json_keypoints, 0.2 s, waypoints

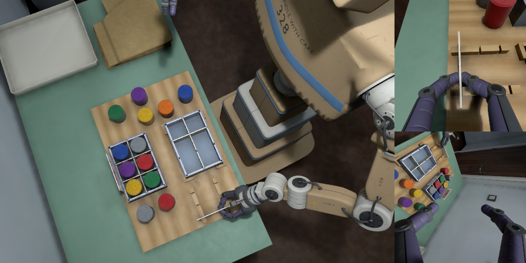R 345 -215 496, 48 70 -53, 34 41 85, 71, tips 0 -44 146, 0 43 147. L 424 287 54, 67 -5 -74, -7 -100 0, 0, tips 0 7 146, 0 -6 146. Base. Camera 510 270 1315, -10 -20 -97, -89 45 0
{"right": {"points": [286.6, -299.0, 560.0, 329.1, -234.0, 457.8, 360.3, -196.9, 534.9], "thumb": [0.0, -44.4, 146.3], "index": [0.0, 43.3, 146.8]}, "left": {"points": [344.0, 292.4, 143.2, 423.3, 276.7, 54.0, 424.7, 296.7, 54.0], "thumb": [0.0, 7.2, 145.5], "index": [0.0, -5.9, 146.2]}, "base": [0.0, 0.0, 0.000]}

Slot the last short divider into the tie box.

{"right": {"points": [286.5, -298.9, 559.9, 329.0, -233.8, 457.6, 360.3, -196.7, 535.3], "thumb": [0.0, -44.2, 146.3], "index": [0.0, 43.7, 146.8]}, "left": {"points": [344.1, 292.5, 147.0, 423.4, 276.6, 57.8, 424.8, 297.0, 57.7], "thumb": [0.0, -19.8, 127.3], "index": [0.0, 33.3, 115.5]}, "base": [0.0, -0.2, 0.000]}
